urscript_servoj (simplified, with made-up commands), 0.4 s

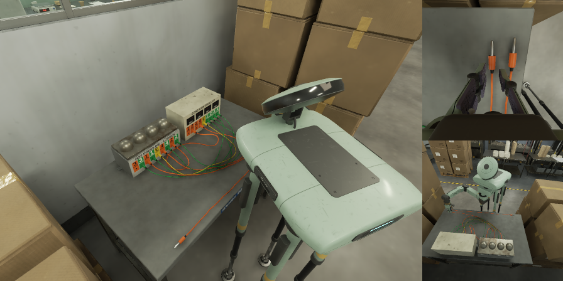R joints 98 97 -79 108 94 -96 72, 579 -340 38, 5 -9 -100, -88 -48 0, 26. Torso joints 581. Base. Camera -331 499 952, 69 -28 -67, -36 -93 3
servoj([1.7066, 1.6880, -1.3865, 1.8920, 1.6480, -1.6782, 1.2634])
rq_move(199)
set_torso([0.581])
set_base([0.000, 0.000, 0.0000])

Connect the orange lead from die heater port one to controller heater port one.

servoj([1.7110, 1.6675, -1.4229, 1.9081, 1.6117, -1.6435, 1.2699])
rq_move(255)
set_torso([0.583])
